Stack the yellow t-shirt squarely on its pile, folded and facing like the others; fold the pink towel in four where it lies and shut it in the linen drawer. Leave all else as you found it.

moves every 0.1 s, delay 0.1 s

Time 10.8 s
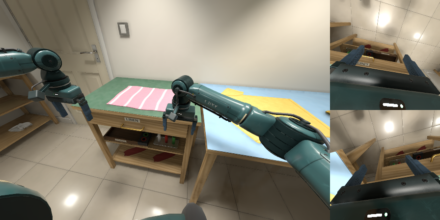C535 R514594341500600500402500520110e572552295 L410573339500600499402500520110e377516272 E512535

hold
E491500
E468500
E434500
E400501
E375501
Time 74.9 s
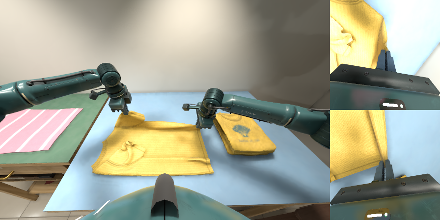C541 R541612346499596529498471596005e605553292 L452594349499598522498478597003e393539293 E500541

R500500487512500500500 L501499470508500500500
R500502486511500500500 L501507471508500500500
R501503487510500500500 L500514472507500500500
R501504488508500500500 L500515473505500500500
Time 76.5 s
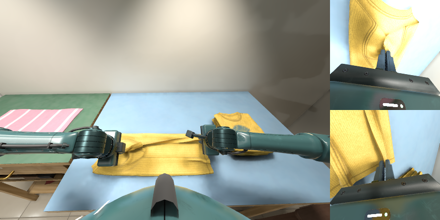C542 R542617328498584555499445584005e615560280 L453613310499591541498459591003e380550278 E500541

R500504496 L500513489501500500500
R500504497501500500500 L500512491
L500507495
hold
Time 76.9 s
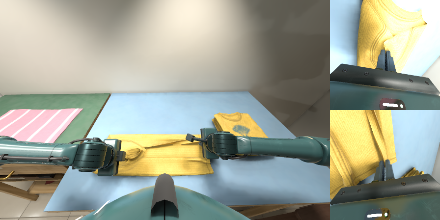C542 R542619327498582557498443582005e615561279 L453618306499591542498458591003e380553277 E500541

hold
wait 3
R500500498 L500500498
R500499496499501500500 L500500496499500500500
R500499495 L500500495497500500500
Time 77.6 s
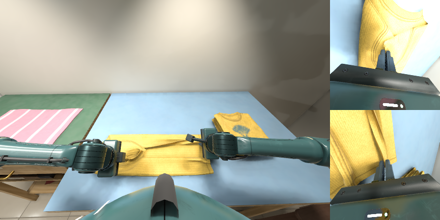C542 R542619326498582557499443582005e615561279 L453618306499591542498458591003e380554276 E500541

R500499496499500499497 L500499496497501500510
R500500496499500499500 L501499497498501500504
R500499497499500500505 L501499497498500500500
L500500498499500500497
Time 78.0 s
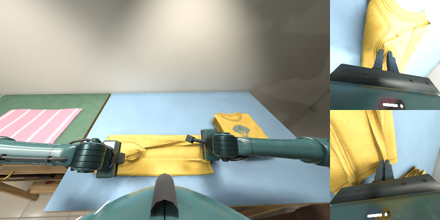C542 R542619324499583555499445583004e615561280 L453618304499592539499461592007e380553276 E500541

R500499500 L500500499
hold
R500499500500500500508 L500500500500500500508
hold
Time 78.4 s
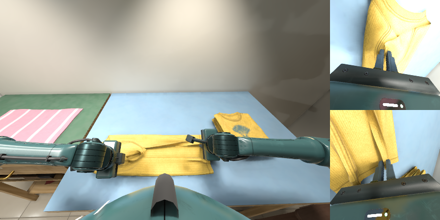C542 R542618324499584555499445584016e615561279 L453618304499592538499462592016e380553276 E500541

R500500499499500500503 L500500499499500500503
R500500496495500500500 L500500496495500500500
R500500493490500500500 L500500493491500500500
R500501490485500500500 L500500489488500500500
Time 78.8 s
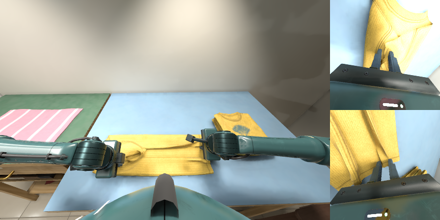C542 R542618323499586551499449586019e615560280 L453618302499594534499466594019e380553277 E500541

R500502488483500499504 L500500487487500500504e501494503
R500500487484500499500 L500500486487500500500e501494503
R499500486484500500500 L501500485488500500500e501496503
R500499486485500500500e498493505 L501500485489500500500e501496503
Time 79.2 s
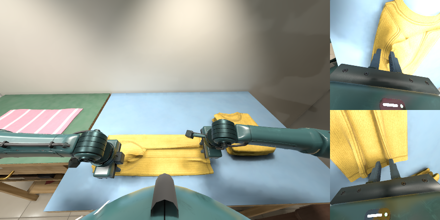C542 R542618317500596527499473596023e614558282 L453618296500599514498486599023e380550278 E500541

R500498487485500500503 L500499487489500500503e499497501
R501497488488500500500 L500497491491500500500
R501495490490500500500 L499495495493500500500
R503490491492500500500 L498491498
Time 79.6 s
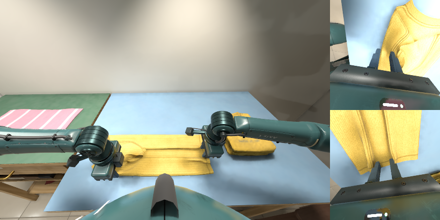C542 R542617312500600510499490600026e613556284 L453617292500600501498499600026e380549278 E500541

R504486493495500500500 L496487500
R506482493496500500500 L495483500
R508480494497500500503 L494481499500500500503
R508479495497500500500 L494480499
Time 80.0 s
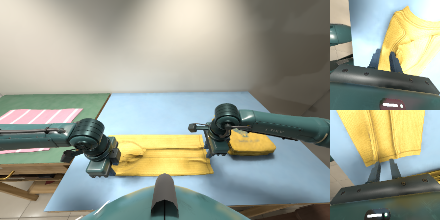C542 R544610310500600503499497600029e615552282 L451610292500600501498499600029e378546276 E500541

R506481496497500500500 L495482500
R504488498 L497489500
L499496500
hold
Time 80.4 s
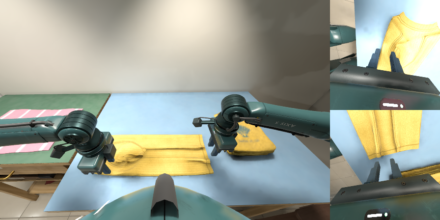C541 R546605309500600501499499600029e617550281 L450605292500600500498500600029e377544275 E500541

hold
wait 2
R500500498500504500500 L509500507500504500500
R500500496500508500500 L519500513500509500500
R500500495501511501500 L526500518500512500500
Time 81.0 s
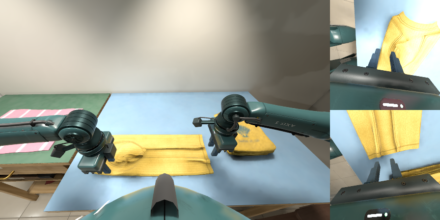C541 R546605308500600501501499600029e617550282 L451605293500600500500500600029e378544276 E500541

R500501494501512501500 L527500519500513500500
R500500494501513501500 L528500519500514500500
R500500494501513501500 L530500519500514500500e528497527
R499500494501514502500 L532500520500515500500
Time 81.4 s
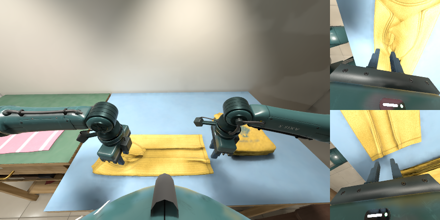C541 R546605306499600502518498598029e618551280 L462605301500600500519500598029e388545288 E500541

R499501493502515502500 L533499521500516500500
R499501493502516501500 L533499521500517500500
R500501494501516501500 L534500521500517499500
R500501494501516501500 L535500521500518499500
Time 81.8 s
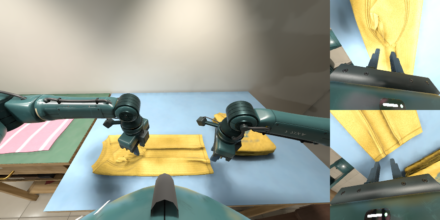C542 R546605303497600505538497592029e619551278 L476605309499600500541501591029e402544299 E500541

R499501494501517502500 L536500520500518500500
R499502494502518502500 L536500519501519500500
R499502494502518502500e502499497 L536500519501519500503
R499502495501518501500 L536499518500519500500
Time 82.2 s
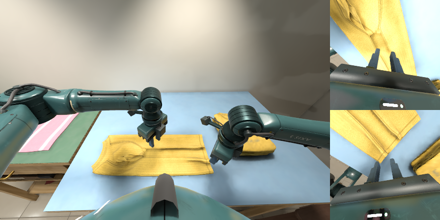C542 R545606301496600507560496580029e620552276 L491605317500600499563501577029e417544306 E500541

R499502496501518501503 L537499517500519500500
R499503495501518502500 L537501516501518499500
R499502495502518502500 L539502516501518499500e538499504
R499502496502518502500 L540504515500517500500e542499502
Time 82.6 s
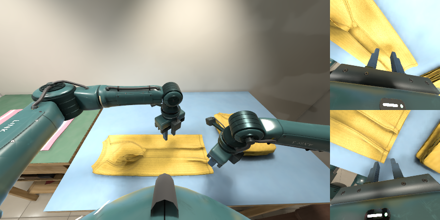C542 R545607299497599510579497562032e620553276 L506605325500600499582501557032e433545309 E500541

R499503497502518502500 L542505515500517500500e547500500
R499503498501518502500 L541507514501516500500
R499503499501518501500 L539507514501516499500
R498503498501518501500 L535509512501516500500
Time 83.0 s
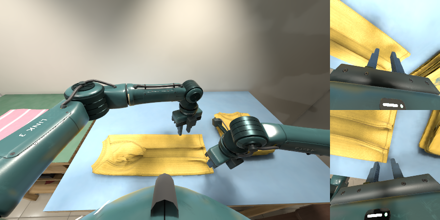C542 R545607297497599513592498539032e620554275 L523607331499600499593501536032e452544309 E500541

R498504498502517501500 L531510510501516500500
R499503499502516502500 L525510507500515500500
R499504500501515502500 L518510506500514500500
R499505500501512501500 L511509504501511499500
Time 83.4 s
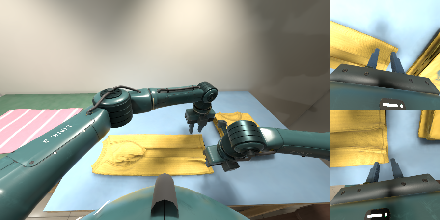C542 R544609297499599516599500512032e619557276 L537611335499600499599501511032e471548304 E500541

R498506500501508500500 L507509502501507499500
R497508499 L504509501
R497511500 L503509500
R497513500 L502508500
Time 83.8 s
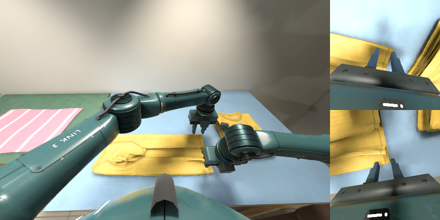C542 R543612297500599517600500502032e618559277 L540615336500600500600500502032e473550303 E500541

R497513500e497503501 L502508500500500500500
R497513500 L501508500
R497511500 L501507500
R498507500 L500505500
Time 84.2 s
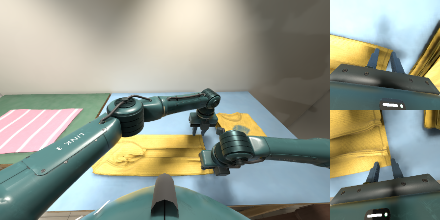C541 R542617297500599517600500502032e617561277 L541618336500600500600500502032e475552302 E500541

hold
L500500500
hold
L500500500
R499502500 L499503498
R497504500 L497505496
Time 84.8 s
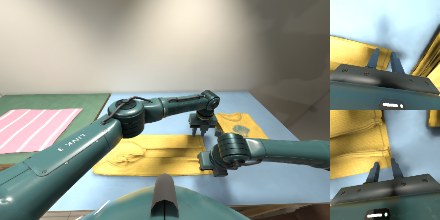C542 R541619297500599517600500502032e616562277 L541619336500600500600500502032e475552302 E500541

R497505500 L497505497
R499504501500500500497 L499504499500500500497
R500503501500500500496 L500503500500500500509
R500503500 L500503500
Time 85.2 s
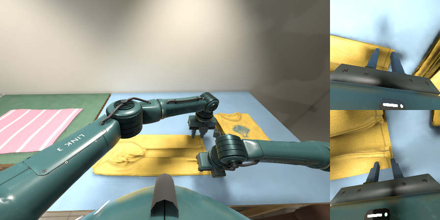C542 R541621297500599517600500502028e615564278 L540621335500600500600500502029e474553302 E500541

R500503500500500500503 L500503501
R500503501500500500497 L500504501500500500496
hold
L500503500
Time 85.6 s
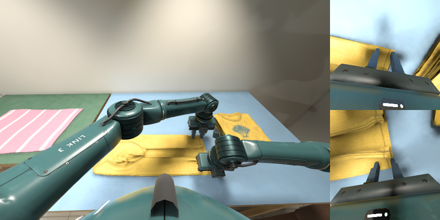C541 R541621297500599517600500502031e615564278 L540622335500600500600500502030e474554302 E500541

R501503500
R501503500500500500497 L500503500500500500495
hold
R500503500499500500496 L500503500500500500496
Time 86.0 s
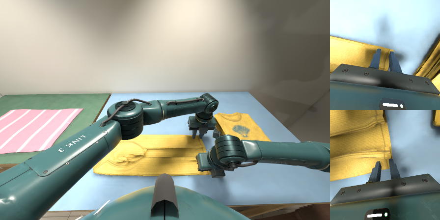C541 R541622297500598517600500502023e615564278 L540622335500600500600500502023e474554302 E500541

hold
R501502500500500500495 L499503500499500501495
hold
R501503501500501500496 L500504500500500500496
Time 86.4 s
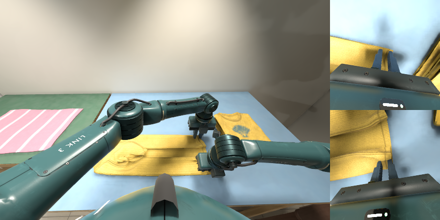C541 R541621297500599517600500503015e615564278 L540622335500600500600500502015e474554302 E500541

L500503500
R500503501500500500494 L499503500500500500494
R501503501500500500494 L499503500499500501494
R501502500
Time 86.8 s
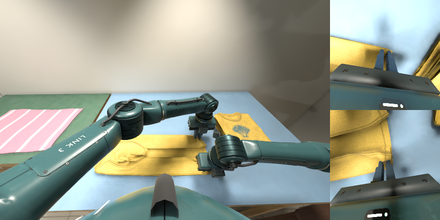C541 R540622297499598517600500502003e615564278 L540622335500600500600500502005e474554302 E500541

L500504499
R501503500 L500503499500500500500
hold
hold
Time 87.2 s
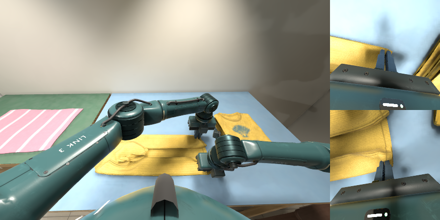C541 R540622297499598517600500502003e616564278 L540622335500600500600500502005e474554302 E500541

L500504500
hold
hold
L500503499
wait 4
L500504500
hold
L500503499
hold
R501504500
hold
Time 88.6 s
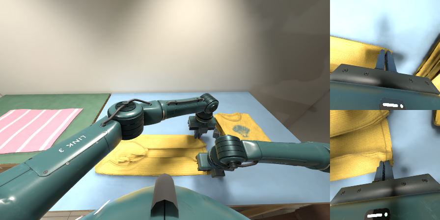C541 R540622297499598517600500502003e616564278 L540622335500600500600500502005e474554302 E500541

R501503500
L500504500
hold
hold
hold
L500503499
hold
hold
hold
L500504500
hold
hold
hold
L500503499
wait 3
L500504500
hold
hold
L500503499
hold
hold
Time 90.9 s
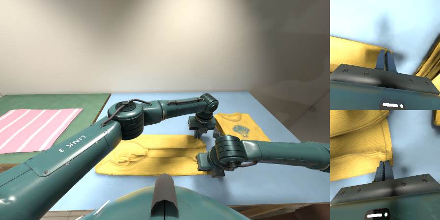C541 R540622297499598517600500502003e615564278 L540622335500600500600500502005e474554302 E500541

L500504500
hold
hold
hold
L500503499
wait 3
L500504500
hold
hold
L500503499
R501502500
R501501500 L499501500
R500499500 L499499500
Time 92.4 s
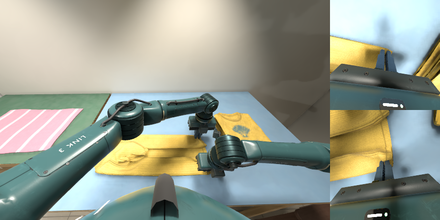C541 R540622297499598517600500502003e615564278 L540622335500600500600500502005e474554302 E500541

R500496500 L498497500
R499494500 L498494499
R497491499 L496491499
R494489499 L493488500
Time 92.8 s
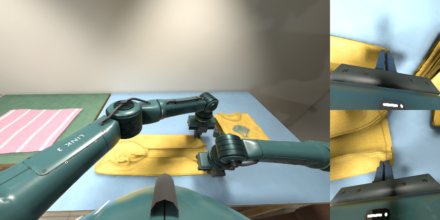C542 R540620297499599517600500502003e615564278 L539621335500600500600500502004e473553302 E500541

R490486500 L489485500
R487483500 L487483500
R485482499 L485482500
R484481499 L483481500
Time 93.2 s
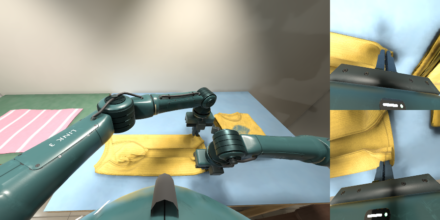C542 R536613297500599517600500502003e610563284 L535614335500600500600500502004e465550306 E500541

R483482499 L483481500
R485484500 L485483500
R491491500 L491491500
L497497500
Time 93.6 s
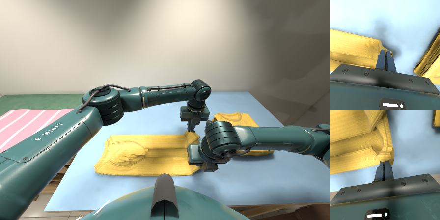C542 R530607296500599517600500502003e605562289 L529607335500600500600500502004e459547308 E500541

R500500500
hold
R500500500
R499499500 L499499500
R494493500500500499500 L494493500500499499500
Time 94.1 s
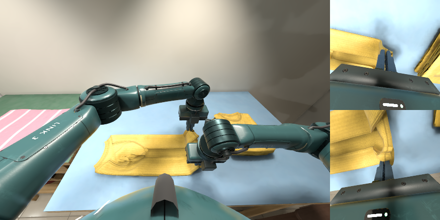C542 R529606296500599517600500502003e604562290 L528606335500600500600500502004e458546308 E500541

R488487500e484486517 L488487500
R483483500500500499500e480477522 L484483500500500499500e481488503
R482482500500500499500e478475521 L483482500500500499500
R482481499500500498500e476475520 L482480500500500499500
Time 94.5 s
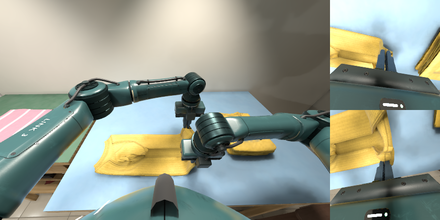C542 R524600296501599517600499502003e599557296 L523601335501600500600499502004e453544309 E500541

R481480499e475472518 L481480500500500498500
R479479499e473465516 L480479500
R478478500500500499500e473462515 L479479499500500499500
R477479500500501498500 L478479499500500499500
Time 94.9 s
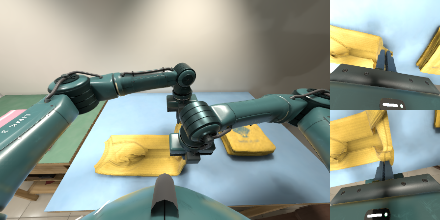C542 R515592296503598517600497502003e588546304 L515593335503600500600497502004e443539310 E500541

R477479500499501498500e470471509 L477479500500500498500
R477478500499500498500e471468506 L477478500500500498500
R477478499500500498500e472474505 L477478499500500498500
R476478499500500498500e471476503 L477478499499500497500
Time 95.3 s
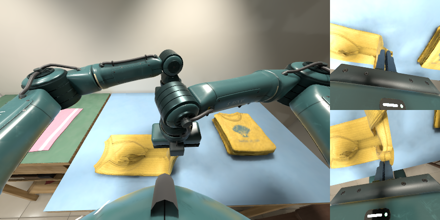C541 R505581296507598517600493501003e573529309 L504582335507600501600493502004e430535309 E500541

R476476500500501498500e471468499 L476477500499500497500
R477478500500501497500e472472498 L476478500500500498500
R478480499500500497500e473481498 L478480499500500498500
R478483499500500498500e474481496 L478483499500500497500
